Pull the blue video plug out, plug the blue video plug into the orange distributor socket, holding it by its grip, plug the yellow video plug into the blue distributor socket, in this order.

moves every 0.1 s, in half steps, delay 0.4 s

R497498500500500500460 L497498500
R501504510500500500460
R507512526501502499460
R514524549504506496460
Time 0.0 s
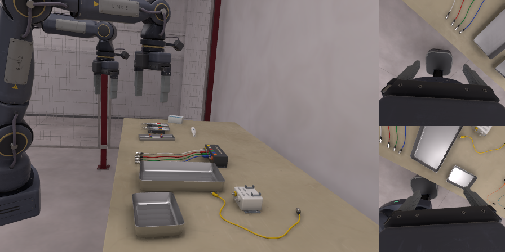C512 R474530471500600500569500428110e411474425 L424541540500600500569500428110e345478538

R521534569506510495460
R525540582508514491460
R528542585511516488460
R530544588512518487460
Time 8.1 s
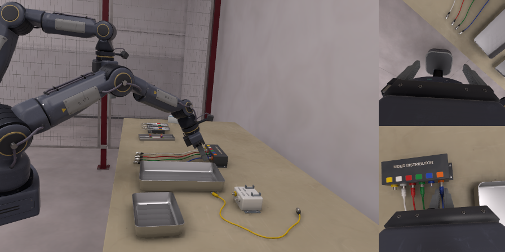C512 R524600550547587511517504401009e444522492 L423541540500600500569500428110e345478538

hold
hold
R513498502
R504498499
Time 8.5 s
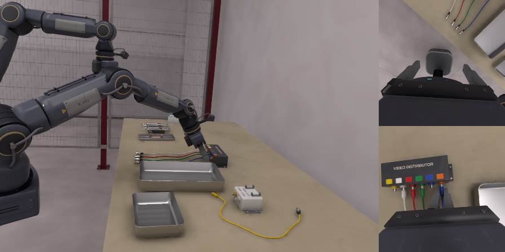C512 R525600550547588511517504401009e445522493 L423541541500600500569500428110e346478538

R499496499
R493496498
R493496498
hold
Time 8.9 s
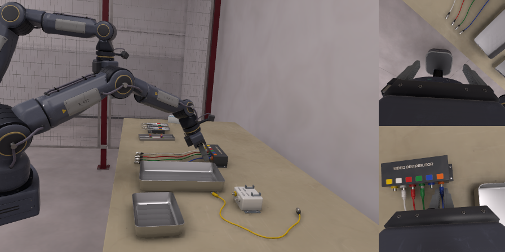C512 R525600550548587512517504402009e444521492 L424541541500600500569500428110e346478538

hold
hold
R494496500
R497496500500500500510
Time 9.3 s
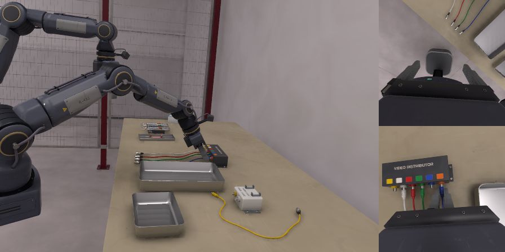C512 R525600550549586513517505402009e444519492 L424541541500600500569500428110e345478538

R499496499500500500506
hold
hold
R494496500
R487482498
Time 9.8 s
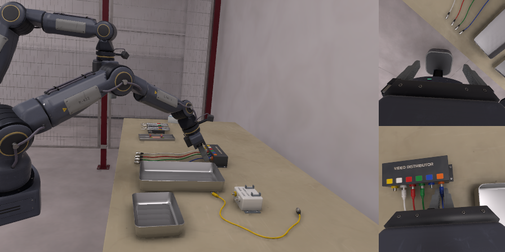C512 R525600550549587513517505402009e444520492 L423541540500600500569500428110e345478538

R478460493500500500509
R465436485500494500500
R457424476499484501500
R467432463499468501500
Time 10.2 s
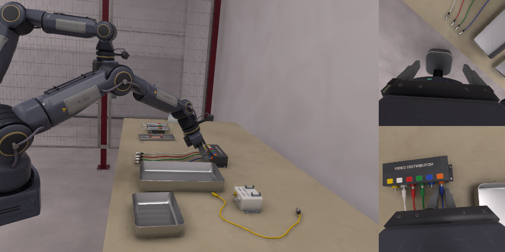C512 R524598550549586513517505402015e443518492 L424541541500600500569500428110e345478538

R480452451497456503500
R495472440494450502500
R502486439494448502500
R506494438496448501500
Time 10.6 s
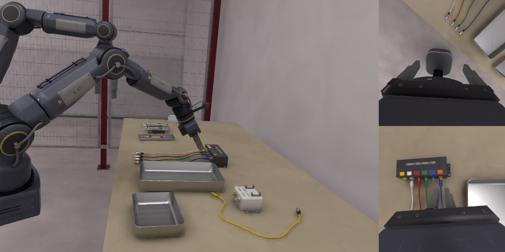C512 R517584545547587518530504405025e439503483 L423541541500600500569500428110e345478538

R511496437496448501500
R511496437496448501500
R511498437496450501500
R508498437497450500500
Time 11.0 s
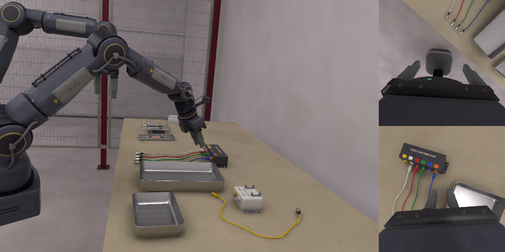C512 R517581533536588531563501422024e445497463 L424541540500600500569500428110e345478538

R508498437496448498500
R509498435496448498500
R509500435496448498500
R508500437496450498500
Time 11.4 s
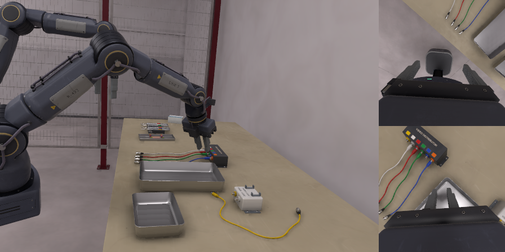C512 R520580519522589539588500452024e452500447 L424541540500600500569500428110e345478538

R507498435496450498500
R508498434497448497500
R510498433497448497500
R510500433497448497500
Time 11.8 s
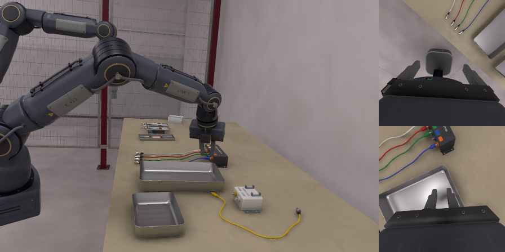C512 R523580505507590542599498488024e456506437 L424541540500600500569500428110e345478538

R509500435497448497500
R509502435498448494500
R509508435498450494500
R512526447499456496500
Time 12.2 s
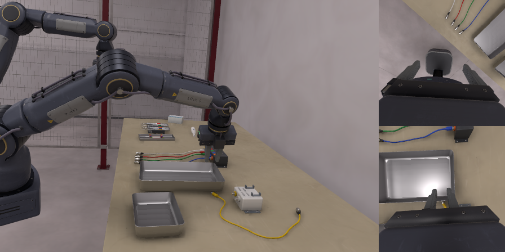C512 R525580490493591540596496527024e460513432 L424541540500600500569500428110e345478538

R514546458499460499500
R510548481499476499500
R504536502499490499500
R498516507
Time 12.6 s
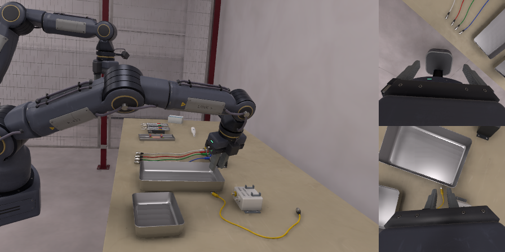C512 R528583476482592535580493560024e464522432 L424541540500600500569500428110e345478538

hold
R497498500
hold
R496502501500502500500
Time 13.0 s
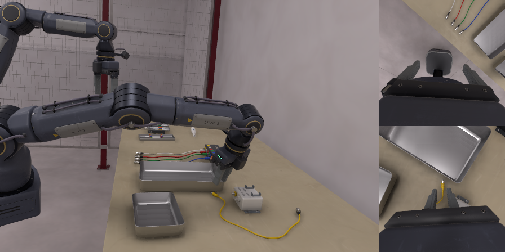C512 R530591475478592532572493569024e467530435 L424541540500600500569500428110e345478538

R494516505501508499500
R492532509501512499500
R491542514500512500500
R492542515500510500500
R492532512
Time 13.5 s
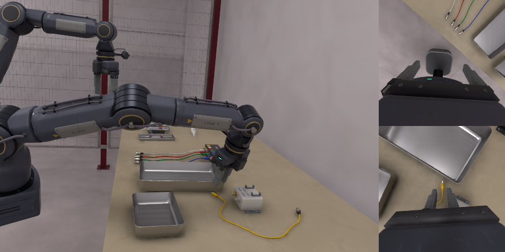C512 R530592475479592532573493568024e467530434 L424541540500600500569500428110e345478538

R491522508
R494510505
hold
hold
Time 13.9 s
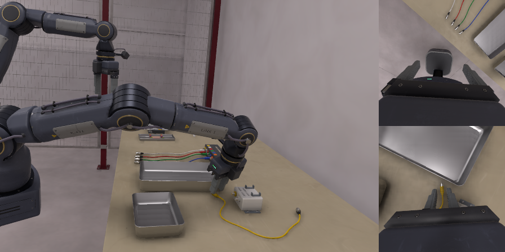C512 R529602478481592534578493562024e467531433 L424541540500600500569500428110e345478538

R497498500500500500476
hold
hold
hold
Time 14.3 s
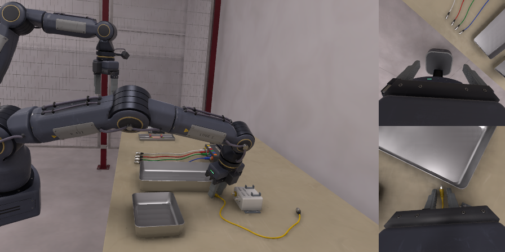C512 R528604479482592534578493562024e467531433 L424541540500600500569500428110e345478538

hold
hold
hold
hold
hold
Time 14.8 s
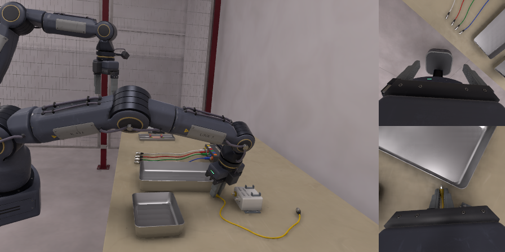C512 R528604479481592534578493562010e467531433 L424541540500600500569500428110e345478538

hold
R496496501
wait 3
R499480493
R502458485
R506432476500504500500
R506416476499512501500
R500416497498526504500
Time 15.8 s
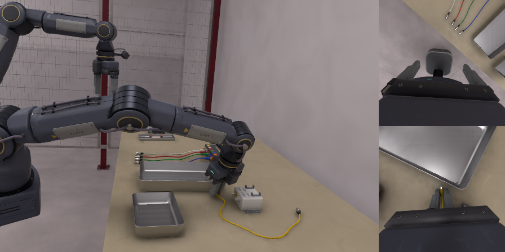C512 R528604479481592534578493562010e467530432 L424541540500600500569500428110e345478538

R493432522498538504500
R490458543497544505500e483464499
R488478559498548507500
R486492566500548506500 L497500500
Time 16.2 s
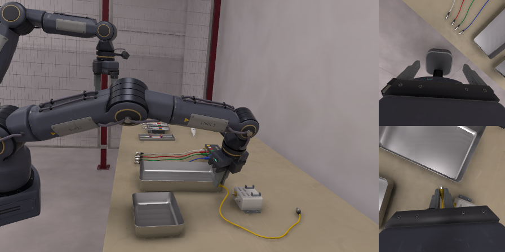C512 R530589474483592535583494556010e464523431 L424541540500600500569500428110e345478538

R483496568500548506500
R483496568500548506500
R485496567500548506500
R483498566501546507500
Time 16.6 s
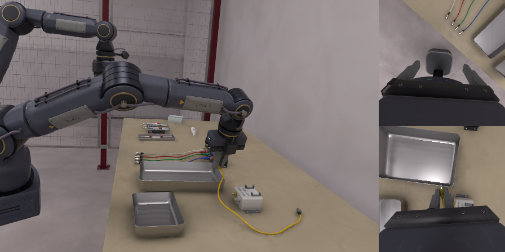C512 R528581485491592538597499526010e461515432 L424541540500600500569500428110e345478538

R483498566501546507500
R485496564502548506500
R485496567502548506500
R485496564502548506500
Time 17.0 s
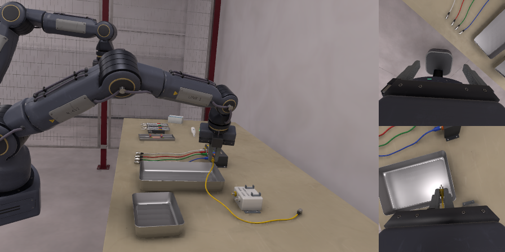C512 R525581500501592539599504489010e458509438 L424541540500600500569500428110e345477538

R485498564502546506500
R485496564504546504500
R485496564504548504500
R485498564504548504500
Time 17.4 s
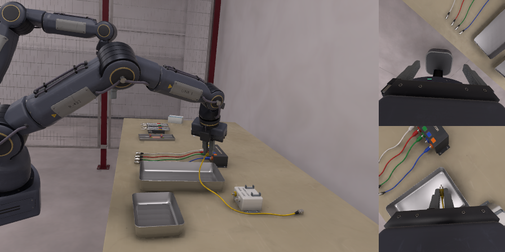C512 R522581514510592538589509455010e456506447 L424541540500600500569500428110e345477538

R485498567505548503500
R485496567505548503500
R485500564507548502500
R489510563507546502500
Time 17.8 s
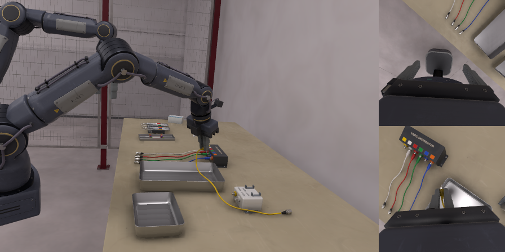C512 R520581528519592535567514427010e452504458 L424541540500600500569500428110e345477538

R496522565506544500500
R506544558503532500500
R514558546503518500500
R517554528503508500500
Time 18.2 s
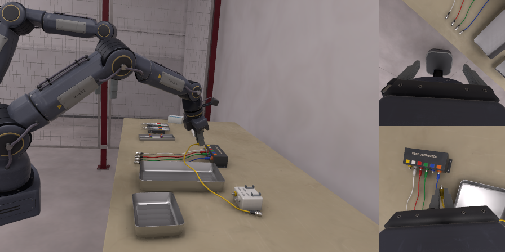C512 R517581543529591530537519409010e447505473 L424541540500600500569500428110e345477538

R513538512
R509528508
R505522506
R503512503
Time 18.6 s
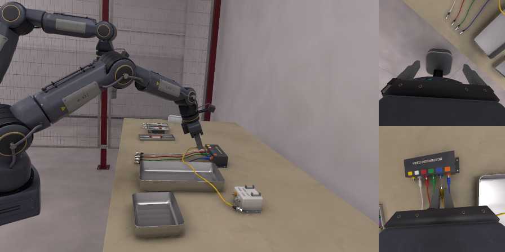C512 R519592555534590526517521404010e447516485 L424541541500600500569500428110e345477538

hold
hold
hold
hold
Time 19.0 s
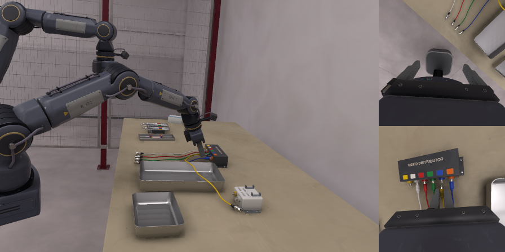C512 R521598556534590526517521404010e449521487 L423541540500600500569500428110e345477538

R501498499500502500500
R503500497497502500500
R504500499
R506500500
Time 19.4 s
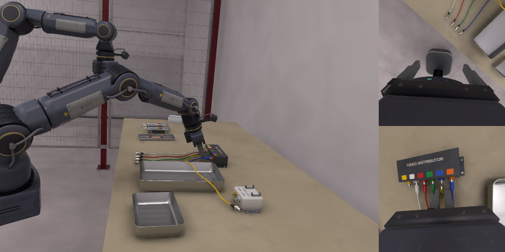C512 R521598556534590526517521404010e449521487 L423541540500600500569500428110e345477538

R510498502
R513496502
R514496501501500499500
R517496501
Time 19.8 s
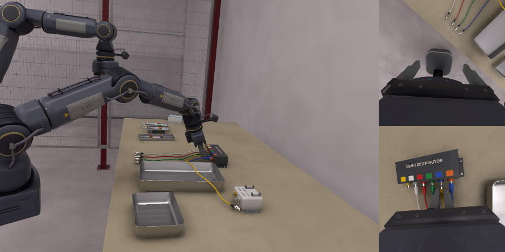C512 R523598556534591525516520403010e449524488 L423541540500600500569500428110e345477538

R518496502
R522498504
R525498504
R524496503
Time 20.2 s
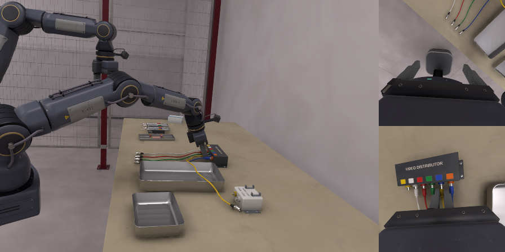C512 R524598557533591524516520403010e450527489 L423541540500600500569500428110e345477538

hold
hold
R513496502
R504496499
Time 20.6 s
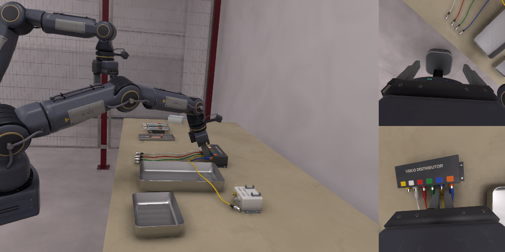C512 R525598557532592524516520403010e451531490 L423541540500600500569500428110e345478538

R499496499
R493496498
R492496497
hold
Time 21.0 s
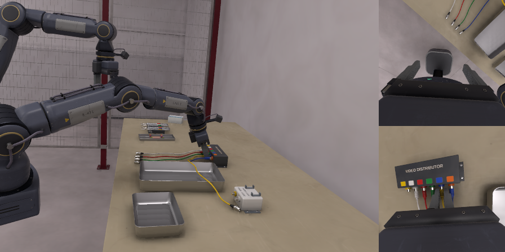C512 R525598557533591524516520403010e451529489 L424541541500600500569500428110e346478538

L496498498
hold
hold
R496496498
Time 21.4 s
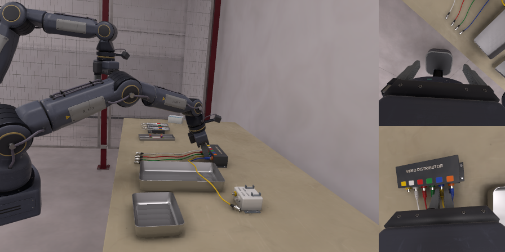C512 R525598557535590525517521404010e450526488 L424541541500600500569500428110e345477538

R497496500499500501510
R499496499500500500506
hold
hold
R496496498
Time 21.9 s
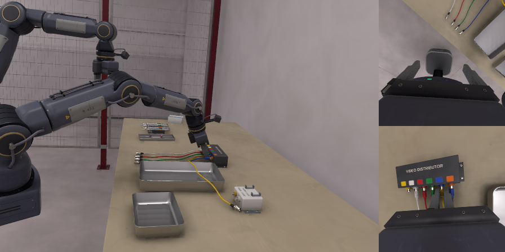C512 R525598557534591525517520403010e450527489 L423541540500600500569500428110e345477538

R490482495
R484466491500500500530
R477444483 L496498498
R469432480
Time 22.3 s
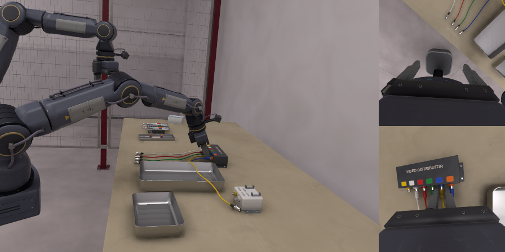C512 R525598557535590525517521404016e450526488 L424541540500600500569500428110e345477538

R462426478
R460432479
R468448483
R478466487
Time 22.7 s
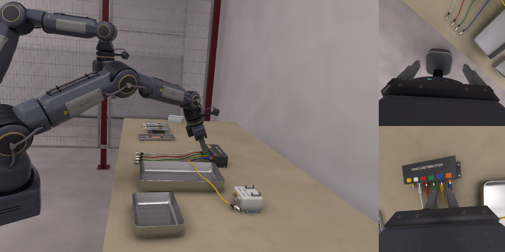C512 R521587554535590525517521404038e447515484 L424541540500600500569500428110e345477538

R488482495
hold
hold
hold
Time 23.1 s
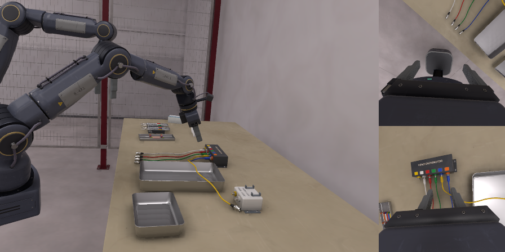C512 R514576550535590525517521404046e442503479 L423541540500600500569500428110e345477538

hold
hold
hold
hold
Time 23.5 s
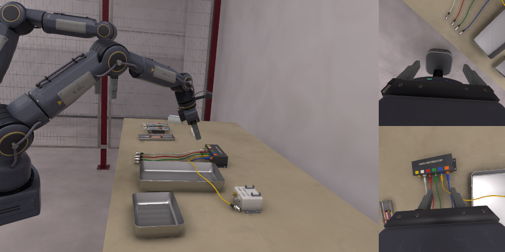C512 R514575550534590525517521404046e442503479 L424541540500600500569500428110e345477538

hold
hold
hold
hold
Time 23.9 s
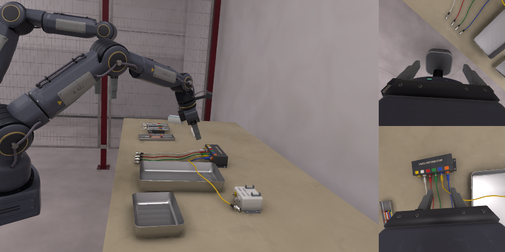C512 R514575550534590525517521404046e442503479 L423541540500600500569500428110e345477538

hold
hold
hold
hold
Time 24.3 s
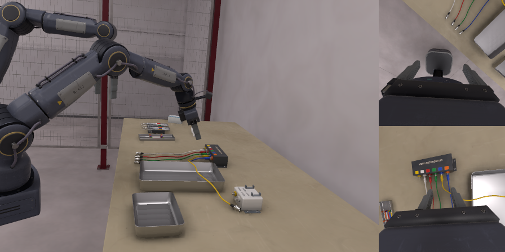C512 R514575550534590525517521404046e442503479 L423541540500600500569500428110e345477538

done
